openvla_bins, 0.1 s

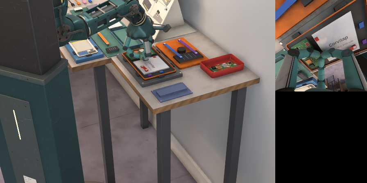R 15 -119 1632, 4 83 56, -59 47 -66, 7, tips 0 -12 136, 9 5 136, -11 6 136. Base. Camera 836, -4 -83 -56

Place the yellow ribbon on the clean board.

128 128 128 128 128 128 0 128 126 129 130 129 129 126 130 130 128 128 128
